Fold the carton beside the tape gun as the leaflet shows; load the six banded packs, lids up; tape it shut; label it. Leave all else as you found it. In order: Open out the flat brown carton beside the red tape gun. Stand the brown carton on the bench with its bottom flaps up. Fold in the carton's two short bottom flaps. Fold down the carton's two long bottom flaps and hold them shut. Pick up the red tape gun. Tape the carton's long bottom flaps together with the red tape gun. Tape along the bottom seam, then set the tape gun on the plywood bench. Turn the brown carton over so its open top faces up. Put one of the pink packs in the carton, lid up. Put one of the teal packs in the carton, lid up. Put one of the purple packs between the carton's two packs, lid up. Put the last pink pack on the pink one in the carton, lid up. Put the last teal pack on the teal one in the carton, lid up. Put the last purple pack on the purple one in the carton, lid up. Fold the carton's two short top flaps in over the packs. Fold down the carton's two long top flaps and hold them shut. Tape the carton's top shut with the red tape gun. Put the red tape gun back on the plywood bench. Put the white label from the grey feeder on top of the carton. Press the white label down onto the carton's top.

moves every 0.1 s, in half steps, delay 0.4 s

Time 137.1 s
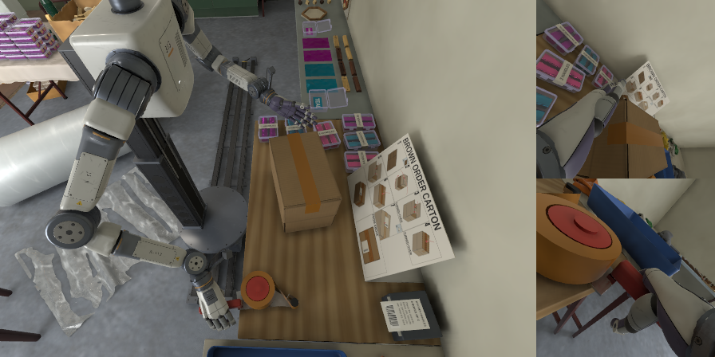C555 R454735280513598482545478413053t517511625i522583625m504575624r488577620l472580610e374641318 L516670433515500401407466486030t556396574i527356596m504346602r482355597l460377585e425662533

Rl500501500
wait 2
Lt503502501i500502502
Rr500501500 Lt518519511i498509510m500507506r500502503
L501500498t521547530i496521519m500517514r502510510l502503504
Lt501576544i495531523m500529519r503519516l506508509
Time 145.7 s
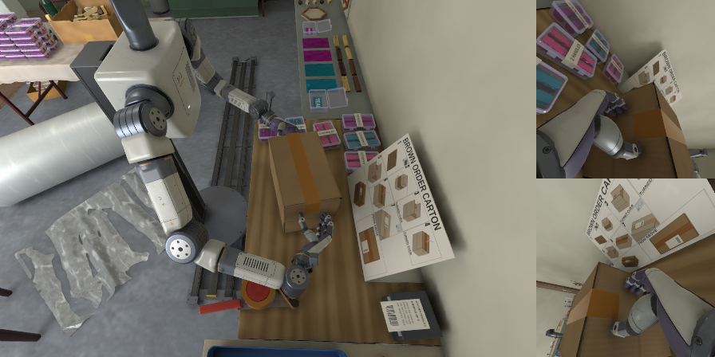C555 R528692345486500599593535513072t515503624i521589625m504589625r488590622l473588609e434672317 L515693427516501401407466485072t514498624i521411625m504411625r488410622l472408608e423689525

R493472504493506546500t500502500 L512472490495504547500
R493478504495506547500m500498501 L512478490495504547500t502495501
R493484504495506547500m500497501 L514484490495504547500t502495501
R493490504495506547500 L516492491495504547500t502495501
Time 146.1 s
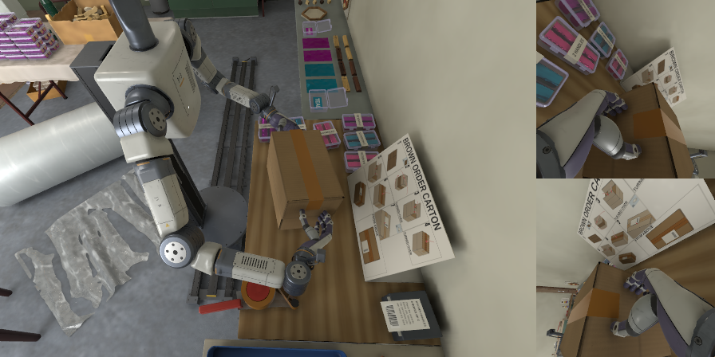C555 R528688344487500599585551511071t515504624i521589625m504591625r488590622l473588609e433668313 L516688427515500401415450487072t514498624i521411625m504410625r488410622l472408608e426689526

R490496503495506547500m500496500 L518496490497506547500
R490502503497506547500t500499500m500495500 L516504489497506547500t501494501
R490508503497506547500 L516510489500506548500
R491516505499506546500m501495500 L516518489500508550500e556484483
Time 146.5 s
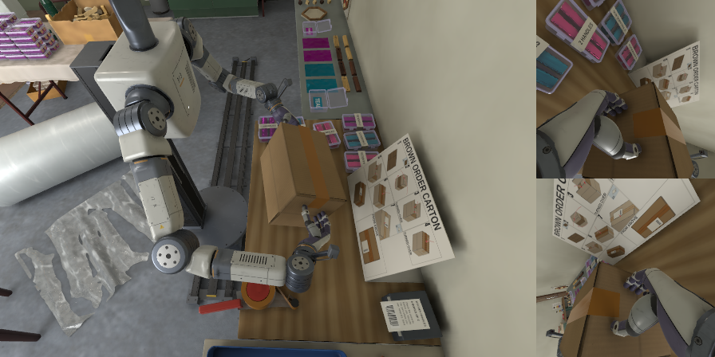C555 R527683344491501600567574506070t515505624i521589625m504592625r488590622l473588609e433661307 L518684427512501401433426492071t515497624i521411625m504411625r488410622l472408608e435687526

R493522504499506546500 L517522488500508548500
R493528504500506548500t501499501m501495501 L516530489502506548500
R493532504500506548500 L513534488502506548500
R493538506502506548500 L511540488502506548500t500496500
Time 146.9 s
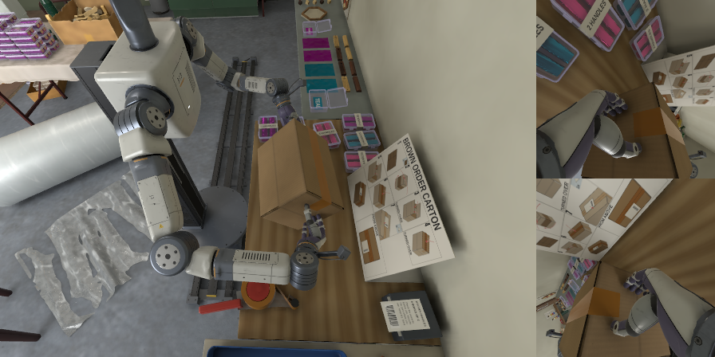C555 R525684342496502600537593500070t515505624i521589625m503591625r488590622l473588609e436655304 L521684426506500400462407497070t516496625i521411625m504410625r488410622l472408608e447684523

R493544506501504546500t500499500 L511546488502506548500
R496550507501504546500t500499500 L509554489504506547500
R498552507503502545500t500500499i500498500m500498500 L507556489506506546500
R498552509504502541500t500505500i500496500 L503558491504504541500
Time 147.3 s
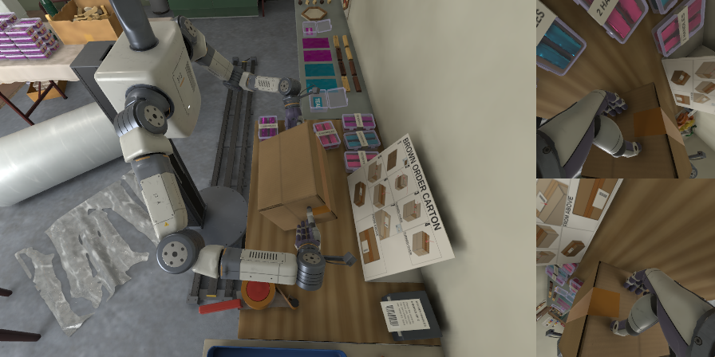C555 R524690341500502600507600498069t515505625i521589625m504589625r488590622l473588609e441655306 L524690425501500400492400500069t516495625i521411625m504410625r488410622l472408608e455682519

R500548506503502532500t500507500i500495500 L502552491503504532500
R500532500502502520500t500505500i500498500 L498534501504502520500t499497500
R497512490t499502500m500498500 L497510509
R491496484t499495500i500504500m500502500 L493496519503500503500
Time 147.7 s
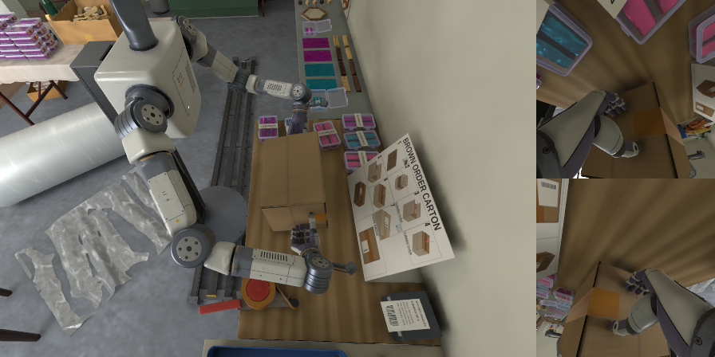C555 R523700341502502600477597499069t515505625i521588625m505590625r488590622l473588609e449657312 L526700425498500400522403499069t516495625i521411625m504410625r488410622l472408608e461681513

R490488480499500496500 L490490522501500496500t500502500
R492490486499498461500e448496467 L492492515499502461500t500503500
R496496493498498417500e407506455 L495498506498502417500
R495498497497498386500 L498498501498502388500
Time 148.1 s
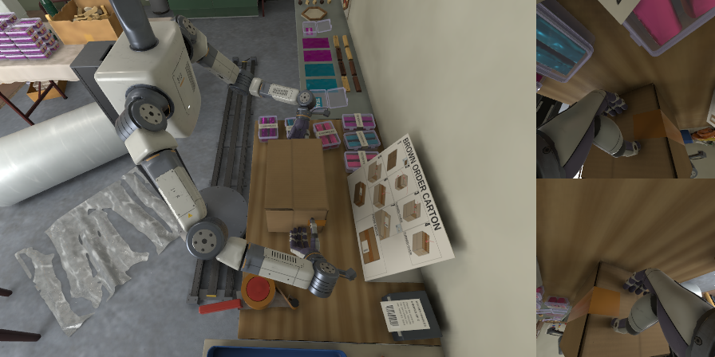C555 R523705340503501600466594500062t515510625i521586625m504587625r488590622l473589609e453657314 L526705425497501400534406498067t515492625i521411625m504411625r488410622l472408608e462681512

R498498499497500378500 L498496499495502380500
R500498500497500378500 L500498500495502378500
R502500499496500382500 L500502500495502380500
R502502499497502399500 L500502500497500399500e438514510
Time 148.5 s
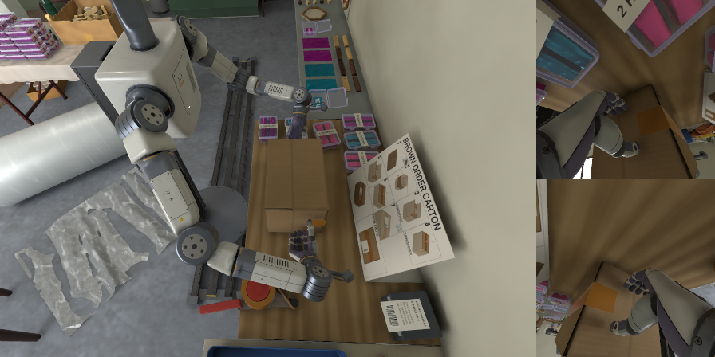C555 R522704338503501600489599499070t515504625i521589625m504590625r488590622l473589609e445657309 L525704428496501400510401498069t515495625i521411625m504411625r488410622l472408608e456683516

R499502496499502419500 L500500500497500420500
R499500498499500434500 L501500502497500434500
R500502500499500442500 L501504502497500442500
R501502502499500461500 L502502499499500461500
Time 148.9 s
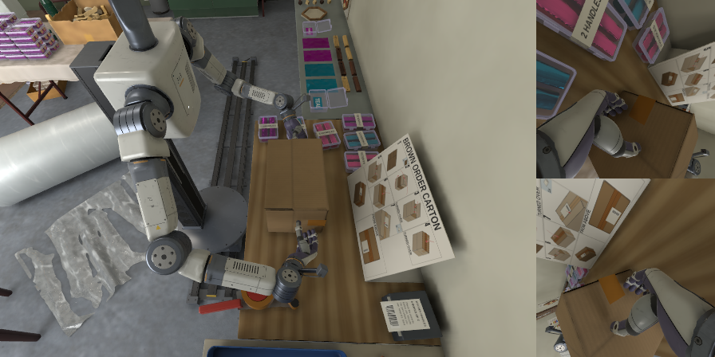C555 R522703338502501600563577498070t515504625i521589625m504590625r488590622l473589609e426665308 L525704428496501400436423502069t515495625i521411625m504411625r488410622l472408608e440688521

L502502499499500482500
hold
hold
hold
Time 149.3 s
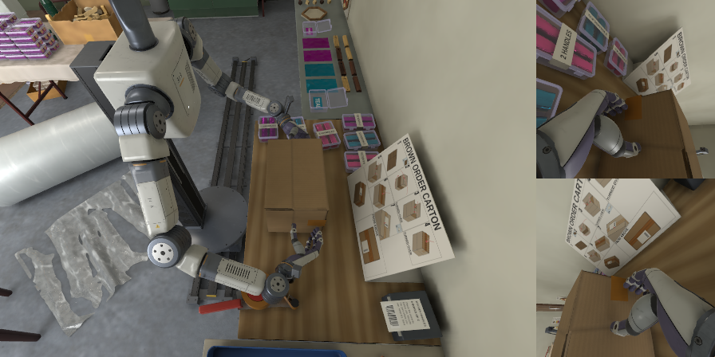C555 R522704338503501600594535497070t515504625i521589625m504590625r488590622l473589609e423676318 L525704428496502400406465503069t515495625i521411625m504411625r488410622l472408608e432691519

hold
hold
R502498499
hold
R500498500
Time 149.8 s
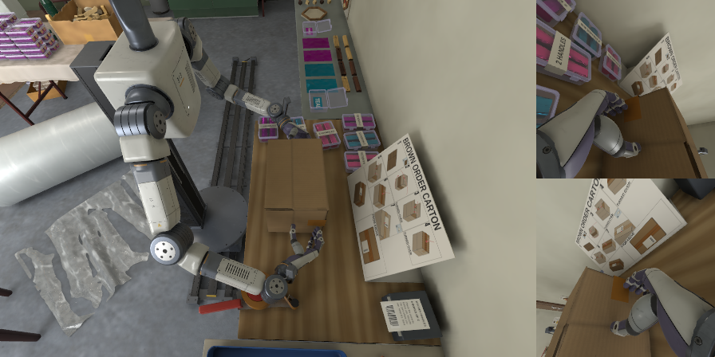C555 R522704338503502600595531497070t515504625i521589625m504590625r488590622l473589609e423676318 L525704428497501400405469503069t515495625i521411625m504411625r488410622l472408608e432691518

hold
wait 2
R502500512502502499500 L500500492500498500500
R502500522502504499500 L502500485498496501500
R504500526 L500498479
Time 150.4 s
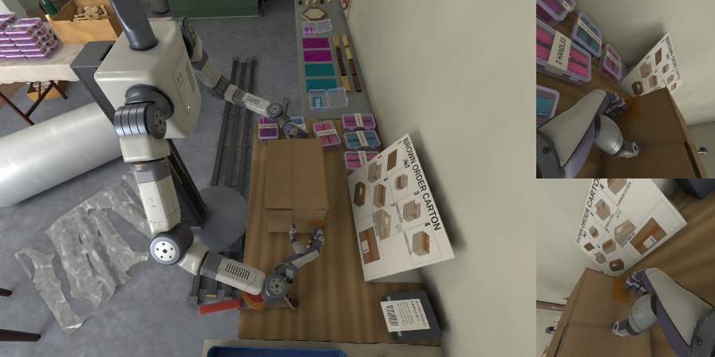C555 R522703338503502600595531497070t515504625i521589625m504590625r488590622l473589609e423676318 L525704428496501400405469503069t515495625i521411625m504411625r488410622l472408608e432691518

R501500518 L499500484
R501496510 L499496490
R500490508501500502500 L500490494501500502500
R500484508501500510500t501501500 L500484494501500510500t501499500
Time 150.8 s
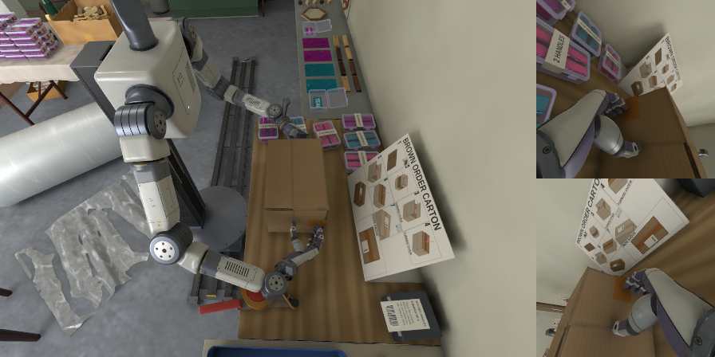C555 R522703341505501600595531495070t515504625i521589625m504590625r488590622l473589609e421677319 L525704426498500400405469502069t515495625i521411625m504411625r488410622l472408608e432692517

R500480508502500520500e491476471 L500480494500500521500
R500476508502500533500 L500474492501498531500
R500474506502500541500m499499500 L500472492501498539500t502498500
R500474506501500546500t501501500 L500472494503498545500
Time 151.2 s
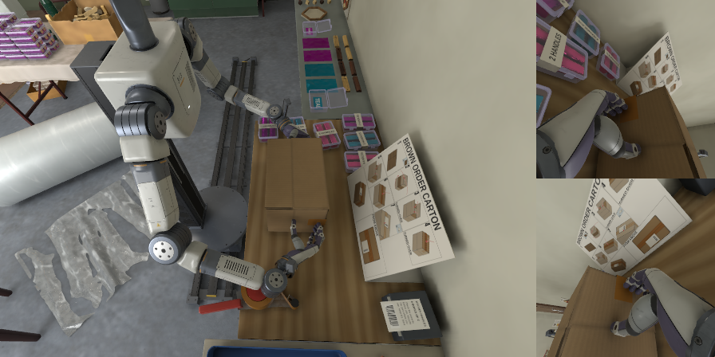C555 R523702341505500600595532495071t514504625i521589625m504589625r488590622l473589609e421677319 L525703425498501400405468502071t514497624i521411625m504411625r488410622l472408608e432691517

R502476508501500546500 L503476495502498548500
R504480507502500548500 L502482493502498548500t502497501e532492495
R504486507502500548500m501499500 L505486494502498548500e536490495
R502492506502500548500 L502492493504500547500
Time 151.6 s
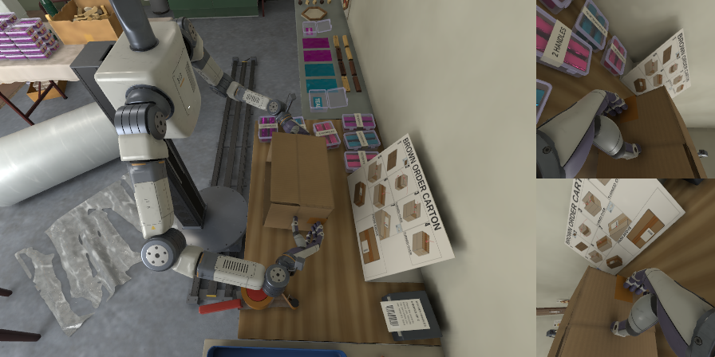C555 R523697341505500600583555496070t515504624i521589625m503590625r488590622l473589609e420668310 L525698425498501400416446502071t515497624i521411625m504411625r488410622l472408608e437689520

R502496506502498548500 L504494493504500547500t501496501
R502502506502498548500m501498501 L504500493504500547500t501496500
R504506507502498548500 L504506493504498549500
R504512507502500548500t500499500m500497501 L503512495504498549500t500495500
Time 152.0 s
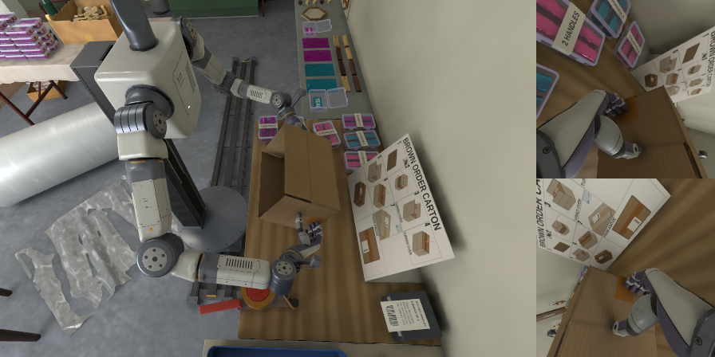C555 R523694341505501600566575496070t515505624i521589625m503590625r488590622l473589609e423662306 L526695425498500400434425501071t515497624i521411625m504410625r488410622l472408608e441688520

R504514507502500548500 L503516495504500547500
R504518507502500548500m500496500 L502522493504500547500
R504522507502498548500m500495500 L502526493504500547500
R504528507504498547500 L502530493504500547500
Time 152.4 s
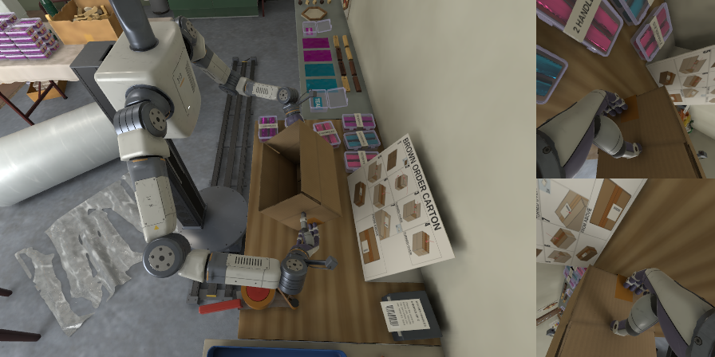C555 R524696341504501600536593497070t515506624i521589625m504591625r488590622l473589609e431657304 L527696425498501400464407500071t516496624i521411625m504410625r488410622l472408608e449686518

R502532508504498547500t500499500 L500534494504500547500
R502538508503500545500m500495501 L500538494504500547500
R502540508503500545500 L501542496503500545500t499496500
R502542508503500539500 L500544494504502541500
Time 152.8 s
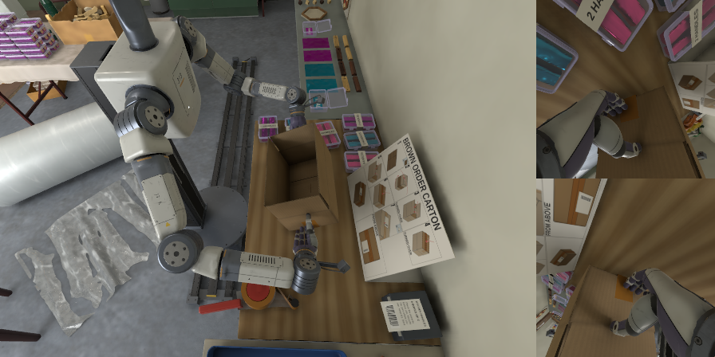C555 R524699341504502600509600498071t515504624i521589625m504591625r488590622l473589609e438657306 L527700425497501400490401500070t516496624i521411625m504410625r488410622l472408608e454685516

R503538503503498532500m500496500 L499540496503502532500
R502522491 L498524509502502520500t499497500
R500506479502500508500 L499508523
R498498478m500501500 L499498525502500501500t500501500
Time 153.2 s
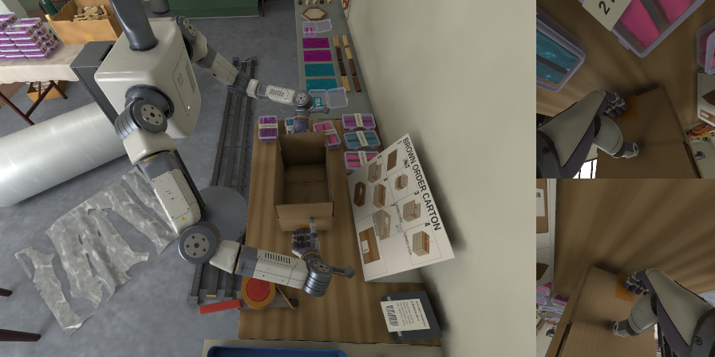C555 R525708341504502600477597499071t515504624i521589625m504590626r488590622l473589609e451658314 L528708425497500400522403499069t515495624i521411625m504410625r488410622l472408608e460683510

Rm500503500 Lt500503500
R499500498
Rm500502500 L502502499
hold
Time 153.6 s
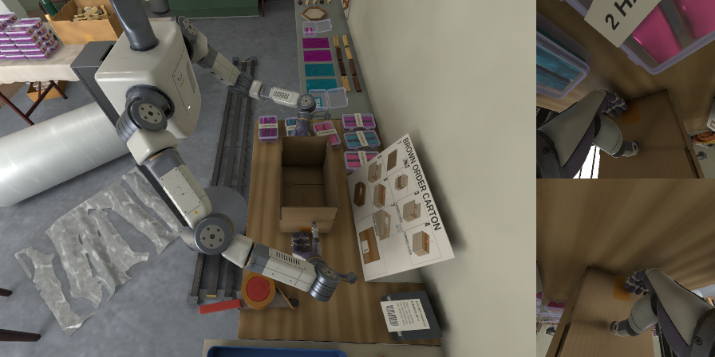C555 R525711339503501600469595500069t515504624i521589625m504586625r488590622l473589609e457658317 L528711427496501400531405498067t515492624i521411625m504411625r488410622l472408608e461682509

hold
R495476491499500490500 L500470506t501512500i500488500m500489500r500489500l500491496
R490452482499500477500 L499442511t501517499i500486500m500483500r500485500l500490495
R484432475498500467500 L501420516l500490495
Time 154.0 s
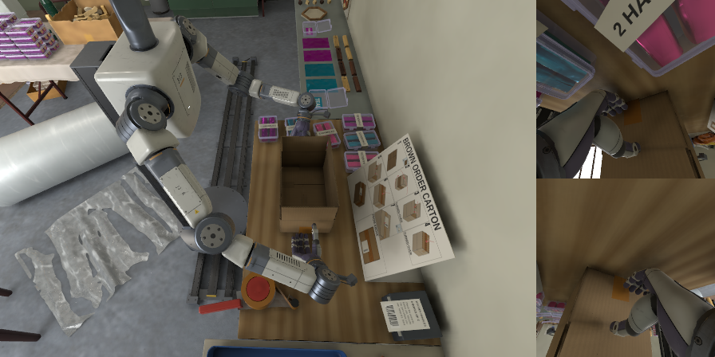C555 R525711338503501600469595500070t515504624i521589625m504589625r488590622l473589609e458657318 L528711428497502400531405497069t514495624i521411625m504411625r488410622l472408608e461682510

R482432476498500467500e431476445 L502426514503502497500i500494498r500493499l500494497
R485432477498500467500e438470452 L519448513519508488500
R487436477498500467500 L538476509537518476500r500498500
R489438478498500467500 L549494510549522469500
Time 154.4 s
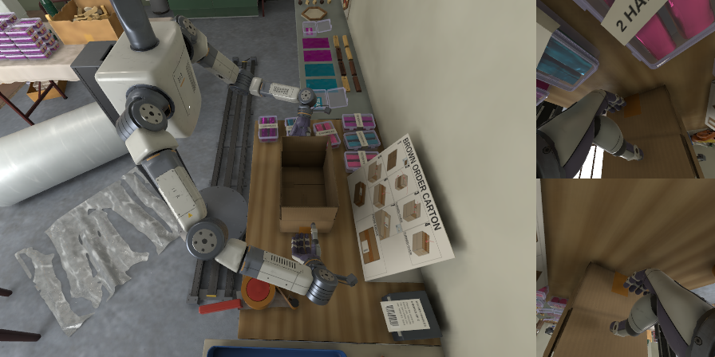C555 R524704335503501600481598499070t515504624i521589625m504589625r488590622l473589609e450656311 L528703430497502400531405497096t515510624i521397625m504396626r488396622l472399604e462681513

R489440476499500469500 L550496512553524467500
R491458484500500479500 L544496516553524467500
L541494517550524466500
L536498514548526465500
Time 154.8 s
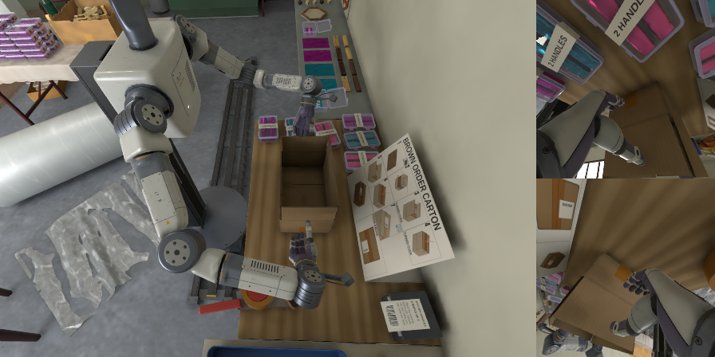C555 R521692332503502600500600498070t515504624i521589625m504589625r488590622l473589609e441652304 L532696432490518402520404480096t515512623i521399626m504394625r487393622l472396602e467676514

L534500511547528463500
L531502507545532461500
L530502508543534462500
L527502515541536463500
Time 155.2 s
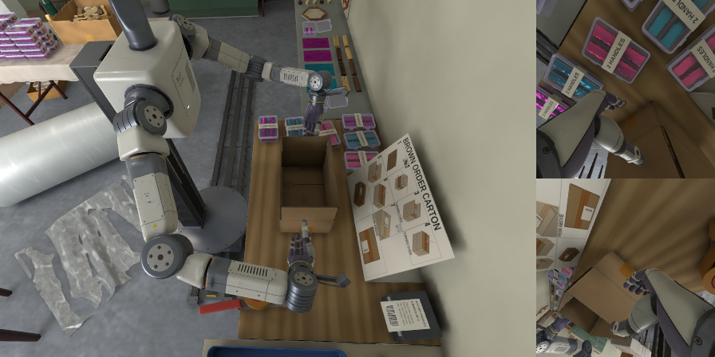C555 R519685329504502600512599497070t515504624i521589625m504589625r488590622l473589609e434648300 L540697435484552416494415448096t515512623i521399626m504394625r487393622l472396602e479665511

L529500520539538463500e519468507
L530502529537540464500
L530502537536542466500
L528502544534546467500
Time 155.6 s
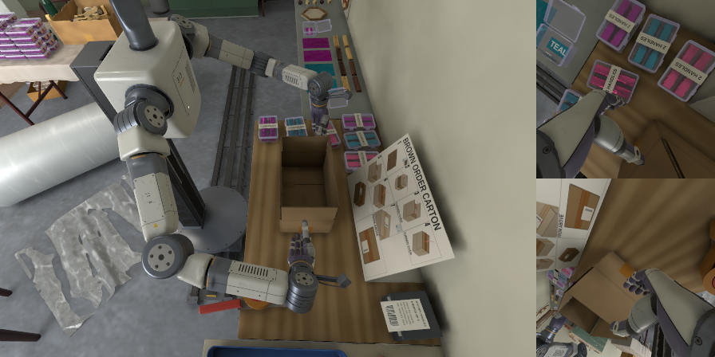C555 R520686329504502600512599498070t515504624i521589625m504589625r488590622l473589609e434648300 L546698438485578439461439431096t515512623i521399626m504394625r487393622l472396602e485658509

L528500550531550470500
L523500556525552474500
L519498563522556477500
L514492573519560480500e471470584
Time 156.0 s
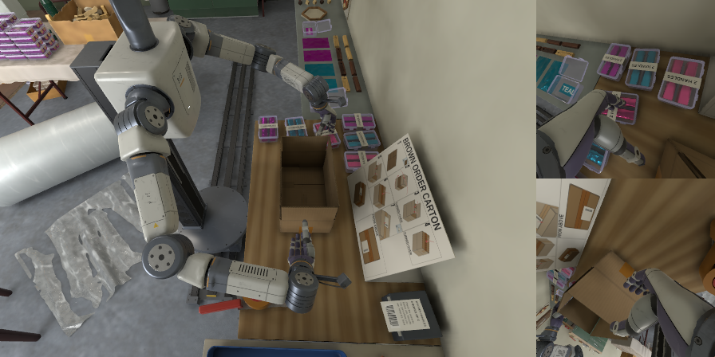C555 R520686329504502600512599498070t515504624i521589625m504589625r488590622l473589609e434648300 L552699444492593464431469434096t515512623i521399626m504394625r487393622l472396602e487653511

L508488577516558485500
L504490555510538491500
L501496525503516497500
hold
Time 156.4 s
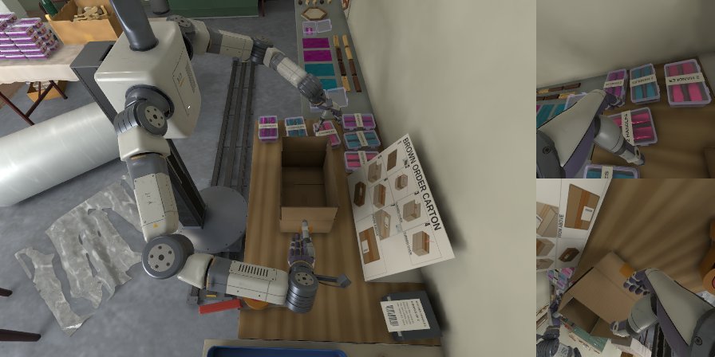C555 R520686329504502600512599498070t515504624i521589625m504589625r488590622l473589609e434648300 L557699456500598482409493460096t515512623i521399626m504394625r487393622l472396602e485650521

L501500498500500500500
R500500500
L499500504
L499500511500498500500 B500499497
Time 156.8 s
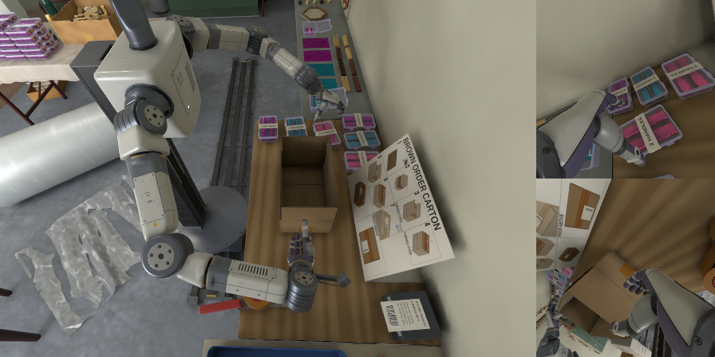C555 R520686329504502600512599498070t515504624i521589625m504589625r488590622l473589609e434648300 L558698466502599488402500481096t515512623i521399626m504394625r487393622l472396602e480645533

L498500520500496500500 B500498493
L493500527500496500500 B500497490
L492500536500494500500 B500497487
L491500547500494500500 B500496484
